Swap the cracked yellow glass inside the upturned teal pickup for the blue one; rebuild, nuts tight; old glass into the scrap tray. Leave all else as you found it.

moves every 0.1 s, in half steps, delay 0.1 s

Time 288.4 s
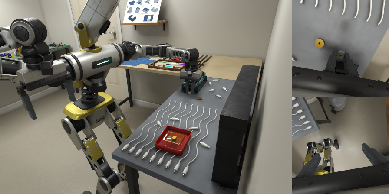C527 R431571369500600500436500423110e361532377 L560622495500600500414500551020e531578560

L507432532
L511436550
L513448560
L511466558
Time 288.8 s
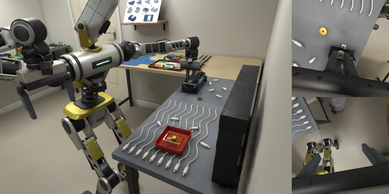C527 R431571369500600500437500423110e361532377 L562608504500600500414500551020e528570566

L509486546
L507504528502500500500
L504514512
L500512504
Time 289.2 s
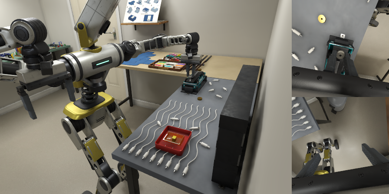C527 R431571369500600500436500423110e361532377 L564608511500600500414500551020e524565570

hold
L500500500
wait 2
L500504500
L500506500500502498500
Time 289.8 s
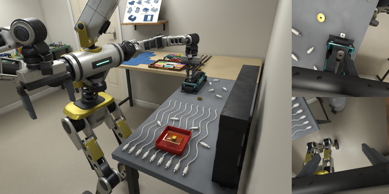C527 R431571369500600500436500423110e361532377 L564608511500600500414500551020e524565570

L500510500
L500510500
L500510502
L500512500
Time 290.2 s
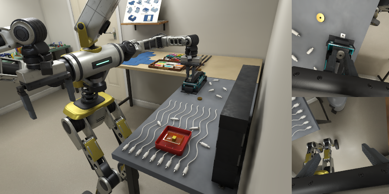C527 R431571369500600500437500423110e361532377 L564610511501600500415500552020e523564571

L500512500
L500512500
L500512500
L500510500
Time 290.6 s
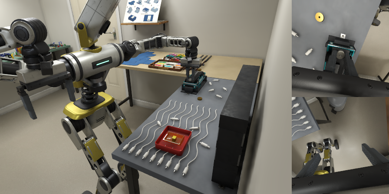C527 R431571369500600500437500423110e361532377 L564613511501600500415500552020e523564571

hold
hold
L500502500500500502514
hold
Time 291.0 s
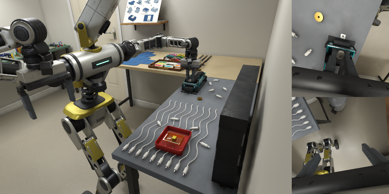C527 R431571369500600500436500423110e361532377 L564614511501600500415500552020e523564571

hold
hold
L500496500
L500484500
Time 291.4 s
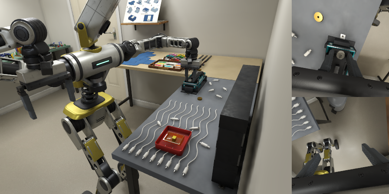C527 R431571369500600500436500423110e361532377 L564614511500600500415500552034e523564571

L500470498
L504466490500496500500
L507474480500490500504
L511494464500484500500
